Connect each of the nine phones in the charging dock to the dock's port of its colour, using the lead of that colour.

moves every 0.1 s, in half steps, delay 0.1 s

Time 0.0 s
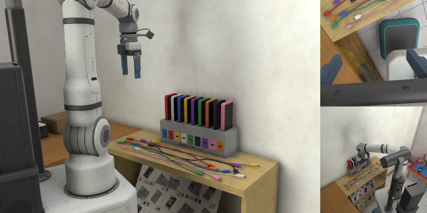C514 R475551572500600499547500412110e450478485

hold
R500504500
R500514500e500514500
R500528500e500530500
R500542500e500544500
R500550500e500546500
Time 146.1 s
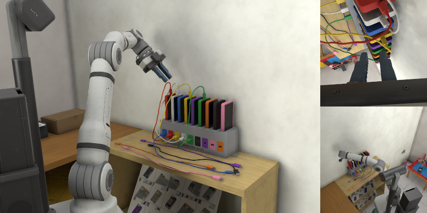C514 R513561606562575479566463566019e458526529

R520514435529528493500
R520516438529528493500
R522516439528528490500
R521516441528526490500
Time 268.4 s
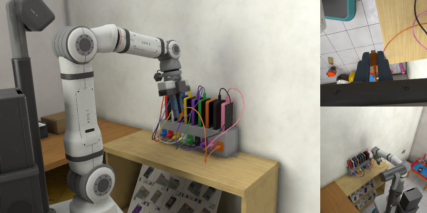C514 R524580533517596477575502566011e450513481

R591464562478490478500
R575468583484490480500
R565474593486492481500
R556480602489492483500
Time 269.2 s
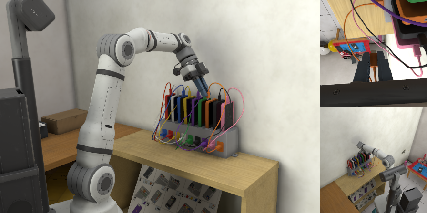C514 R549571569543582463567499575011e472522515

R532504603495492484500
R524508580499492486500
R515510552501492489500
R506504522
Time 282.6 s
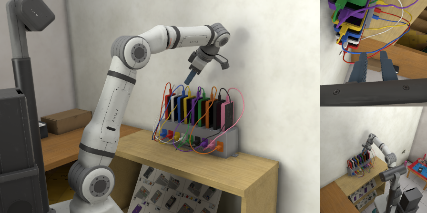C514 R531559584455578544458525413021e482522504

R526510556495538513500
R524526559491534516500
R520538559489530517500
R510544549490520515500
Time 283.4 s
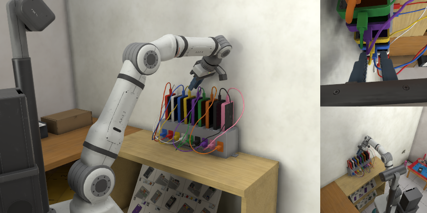C514 R536569601458576549430507429021e489527513

hold
R496510507499498502500
R491520513
R490528517499498502500
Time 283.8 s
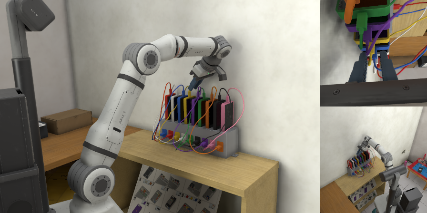C514 R536571602457576549430506429021e490528514

R490528515499498502500
R491524511
R494520510
R497510505
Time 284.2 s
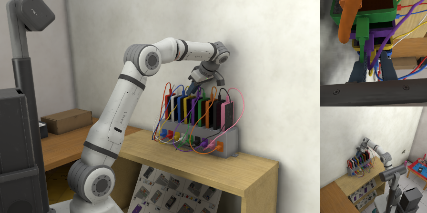C514 R534576605456576548431505428021e490529516

hold
hold
R498498499498500499479
hold
R500500500500500500500
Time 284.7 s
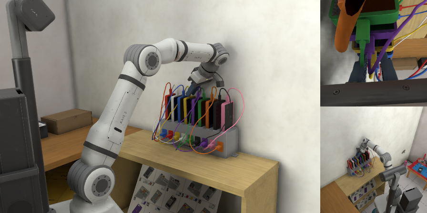C514 R534577605456576548431505428021e490529516

R500500500
hold
hold
hold
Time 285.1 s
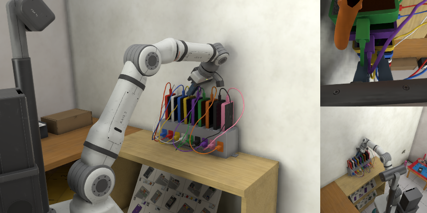C514 R534577605456576548431505428011e490529516

hold
R499494502
R497488501
R497486501
R497488501
hold
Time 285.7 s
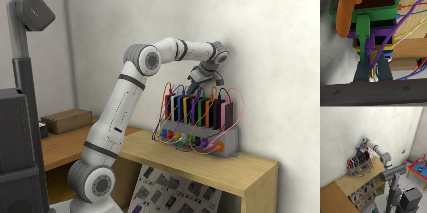C514 R534576605457577547431505428011e490529516

hold
R503500499506500506500
R506502497509502509500
R507496495507502508500
R502486497503500504500
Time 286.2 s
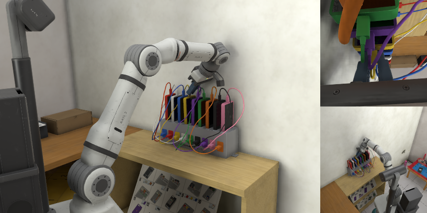C514 R534576605454574549430505429011e491529516

R495478502502500501500
R493478505
R494484503
hold
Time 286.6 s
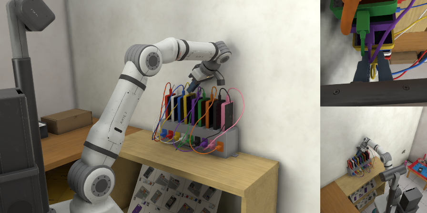C514 R534572605453573551430505429011e491529516

hold
hold
hold
hold
R500504500
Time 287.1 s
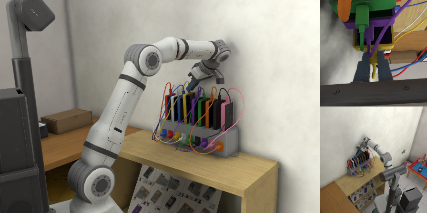C514 R534572605453572551430505429011e490529515

R503510499
R504516497
R505516496499498502500
R502516497
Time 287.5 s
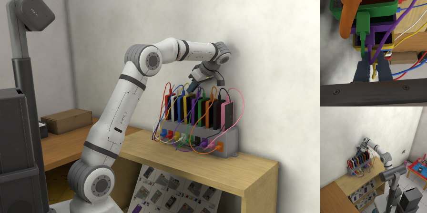C514 R534574605453572551430504429011e491529516

R504514497
R501514498
R500512500498498499500
R498516499
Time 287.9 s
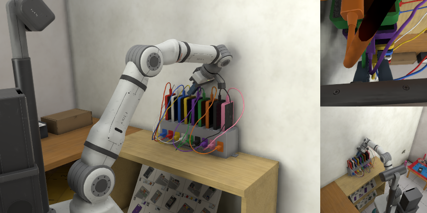C514 R534576604452572550431504428011e492530516

R497518501
R497520501
R499524502497500501500
R499524502
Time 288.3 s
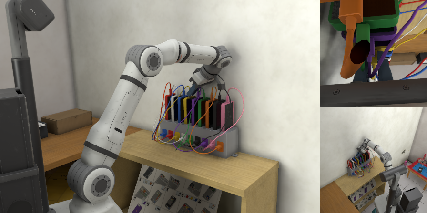C514 R534577605452572551431505428011e492530516

hold
R499518502
R499512502
R500508500
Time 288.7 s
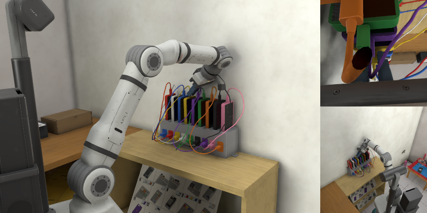C514 R534577605452571551431504428011e492530516

R498506499
hold
hold
R499496502
R499488502
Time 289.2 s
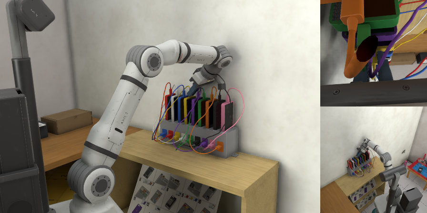C514 R534577604452572550431503428011e492530516

R497486501
hold
hold
hold
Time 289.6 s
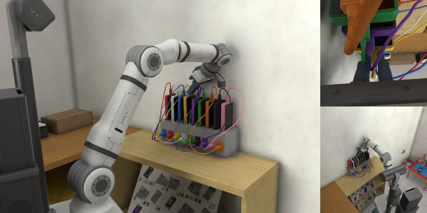C514 R534575605452573549431503428011e492530516

hold
hold
R500508500
R501516498500500500510
R501514498500500500507
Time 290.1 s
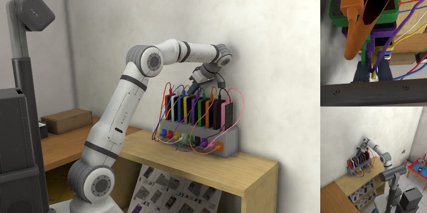C514 R534577605452573549431503428011e492530516

hold
R500504500
hold
hold
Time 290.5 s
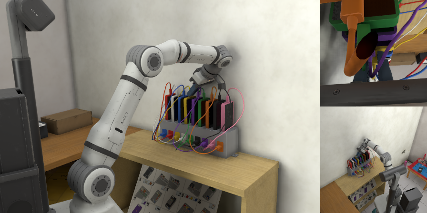C514 R534577604452572549431503428016e492530516

hold
hold
R501498498
R504484493
R509466484
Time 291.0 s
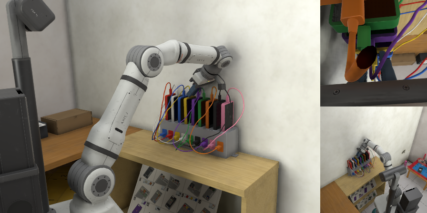C514 R535577604452573549431503428018e492530516

R515438472
R518420460
R496426445
R464444432500500500540
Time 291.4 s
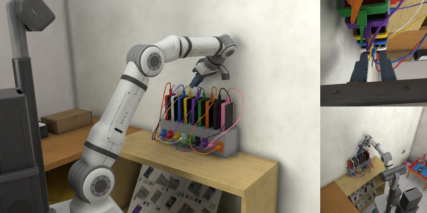C514 R537565598452573549431503428018e492529514

R432464424500500500540
R418476420500500500540
R414484420500500500539
R412482419
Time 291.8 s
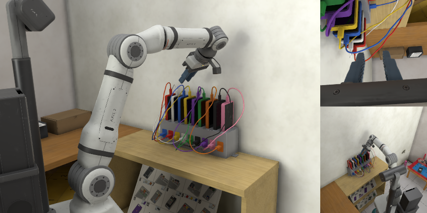C514 R524558583452572550431504428034e479520502

R414482420
R420484426
R438488443
R460492462
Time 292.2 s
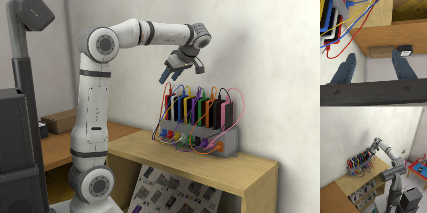C514 R506555567453572550430504428060e458514486

R481498480
hold
hold
hold
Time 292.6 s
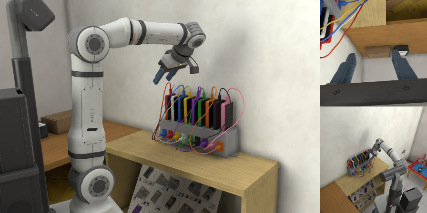C514 R504555565452573550431504428060e455513484

hold
hold
hold
hold
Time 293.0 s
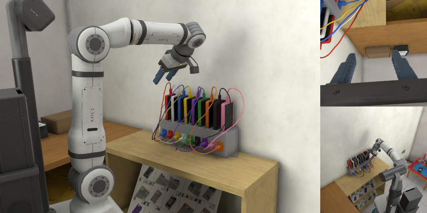C514 R504555565452573550431504428060e455513484

hold
hold
hold
hold
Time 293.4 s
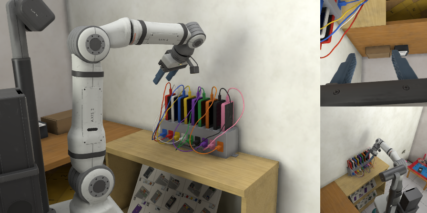C514 R504555565452573550431504428060e455513484

done
